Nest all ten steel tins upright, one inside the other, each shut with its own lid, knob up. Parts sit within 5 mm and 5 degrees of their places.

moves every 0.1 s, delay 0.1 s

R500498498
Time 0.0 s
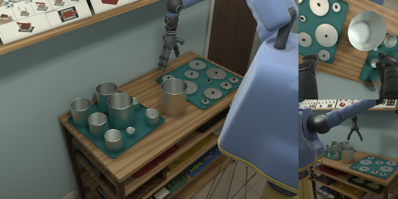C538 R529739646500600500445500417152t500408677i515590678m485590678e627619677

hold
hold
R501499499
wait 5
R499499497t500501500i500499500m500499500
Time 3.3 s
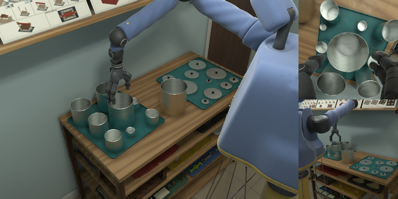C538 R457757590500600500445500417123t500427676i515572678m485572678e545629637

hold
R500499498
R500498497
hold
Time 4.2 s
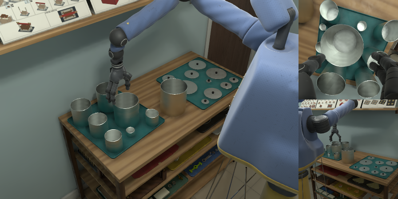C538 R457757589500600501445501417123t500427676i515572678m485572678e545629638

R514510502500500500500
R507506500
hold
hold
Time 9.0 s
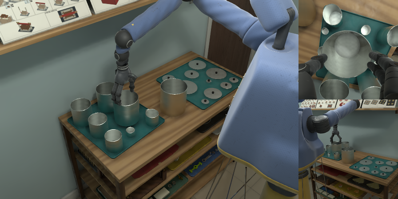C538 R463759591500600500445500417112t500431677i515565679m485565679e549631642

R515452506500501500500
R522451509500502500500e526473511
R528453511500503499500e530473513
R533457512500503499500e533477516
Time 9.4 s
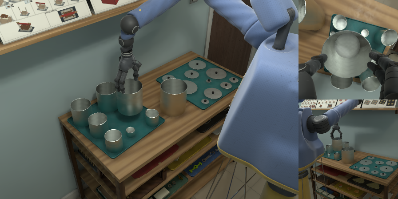C538 R471740594499600500443500418112t500431677i515565679m485565679e558620645

R536460515500504499500e537479518
R540464516500504499500e540482519
R542467517500505499500e542485520
R544469518500505499500e544487520
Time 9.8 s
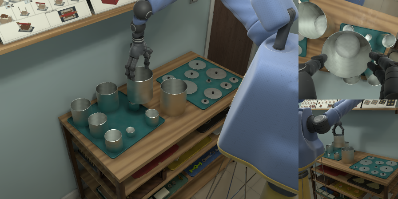C538 R486724600499600500439499421112t500431677i515565679m485565679e574610653

R544472518500505499500e545489519
R543475518500505499500e545482512
R542480517500504499500e545477507
R537488514500503499500e538486507
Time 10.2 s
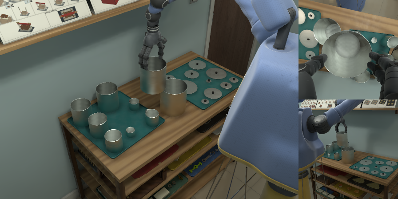C538 R505714608499600500433499425112t500431677i515565679m485565679e594603660

R529500510500502499500
R518509507
R507514503
R502511499
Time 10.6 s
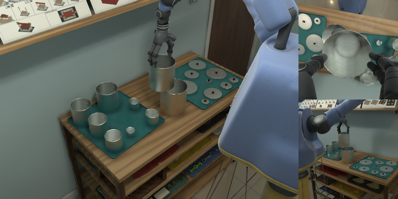C538 R515715613499600499432499427112t500431677i515565679m485565679e607601664

R501504497
hold
R501497498
hold
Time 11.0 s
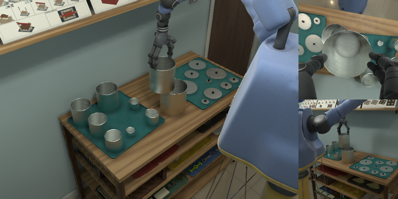C538 R516718612500600500432500427112t500431677i515565679m485565679e606603664

R503499500
R509499502501501500500
R519500506
R528500509e528505511
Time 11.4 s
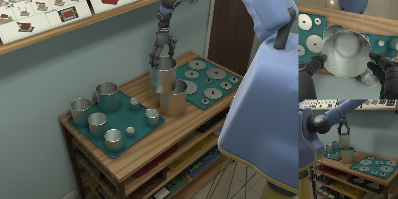C538 R518718614500600500431500428112t500431677i515565679m485565679e608603665

R533501510e532506512
R533501511e532507511
R526501509e526508509
R516502505e516507506
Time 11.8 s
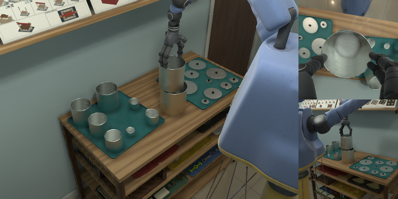C538 R531720619499600500431500428112t500431677i515565679m485565679e620605670

R507505501e506506504
R502508499e501507504
R501512498e498509504
R501517498e497512505
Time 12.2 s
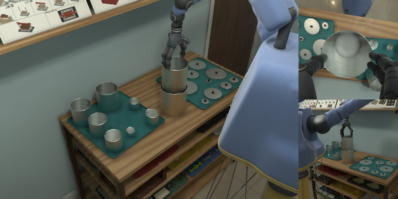C538 R534723620500600500431500428112t500431677i515565679m485565679e624607671

R501523498e495515506
R500528498e493518507
R500532498e491520507
R500532498e492520507
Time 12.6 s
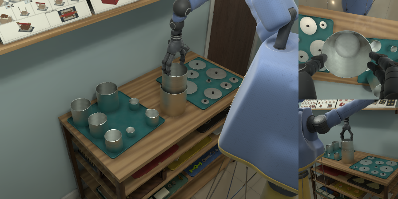C538 R534735620500600500431500428112t500431677i515565679m485565679e621612673

R501532498e492521507
R501532498e492521506
R501532498e492521506
R501531498e492521505
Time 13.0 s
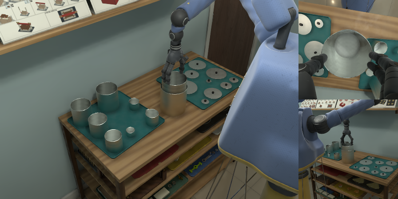C538 R534750620500600500431500428112t500431677i515565679m485565679e616620675

R501526498e494518505
R501520497e496515504
R501511497e499510503
Re502505502
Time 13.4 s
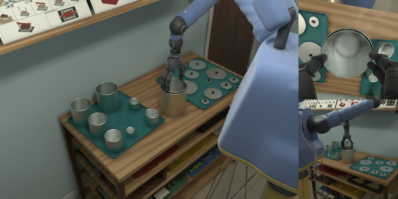C538 R534761619500600500431500428112t500431677i515565679m485565679e612627677

R501498499500500500500
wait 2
R500498498t500531499i500477500m500477500
Rt500517501i500488501m500488501
Rt500502500i500501500m500501500
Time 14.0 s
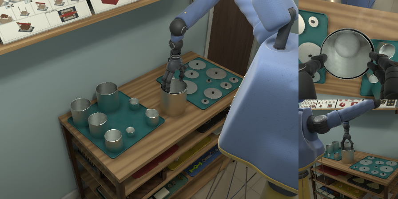C538 R535762619500600500431500428112t500431677i515565679m485565679e612628677

Rt500496499i500505499m500506499
Rt500495499i500506499m500506499
Rt500495499i500505499
Ri500502500m500502500
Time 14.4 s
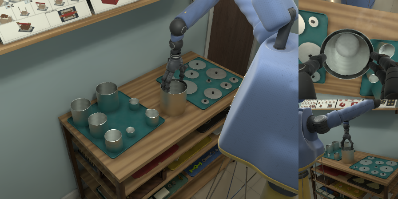C538 R535761619500600500431500428120t500428677i515570678m485570678e612628677

hold
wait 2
R500497498
R500494498
R501491499
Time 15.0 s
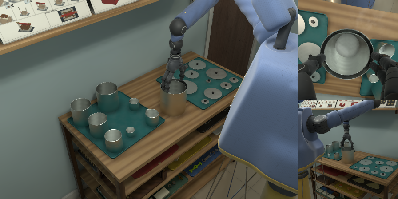C538 R535761619500600500431500428121t500428676i515571678m485571678e611628677

R501488499
R501488498
R500493498
hold
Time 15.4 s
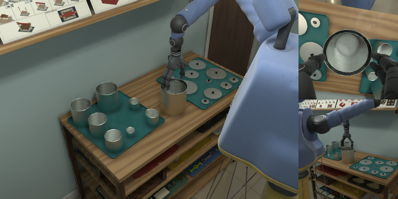C538 R535757619500600500431500428121t500428676i515571678m485571678e613626677

hold
hold
R495498501t500492500i500508500m500507500
R488497504t500490501i500512500m500512500
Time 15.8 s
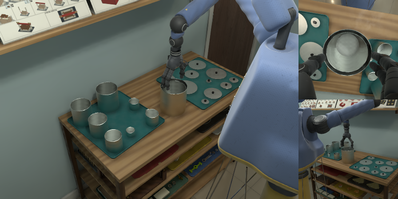C538 R534757619500600500431500428122t500427676i515571678m485572678e613626677

R477496509t500490500m500510500e490498497
R469495513e485498495
R464494515e484499495
R465495516e484500495
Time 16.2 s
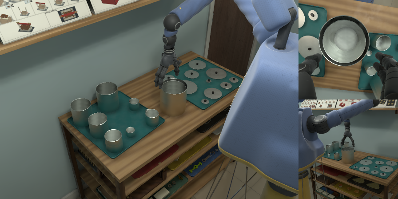C538 R524756624501600500431500428144t500417677i515583678m485583678e608625675

R473496512t500499500e487500496
R482497508
R491497503
hold
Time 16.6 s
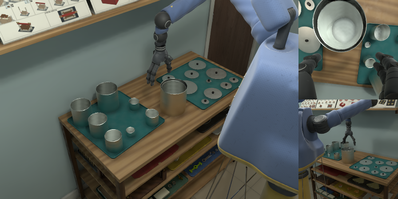C538 R514755630501600500431500428145t500415676i515583678m485583678e602624673

hold
R501499498
B500501500
B500507498
